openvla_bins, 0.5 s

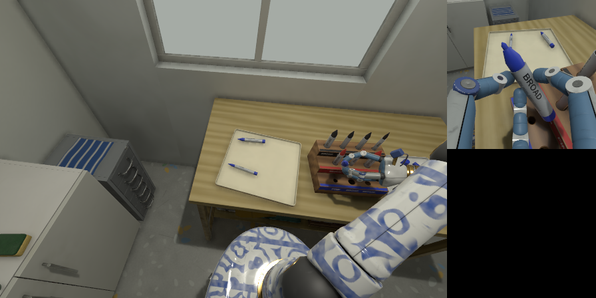R 416 63 683, -85 -8 52, 52 -28 80, 23, tips 0 -18 146, 22 12 147, -14 6 145. Base. Camera 751, 0 -61 -79

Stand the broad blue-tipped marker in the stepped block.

149 128 128 102 124 196 15 128 128 128 128 128 128 128 128 128 128 128 128
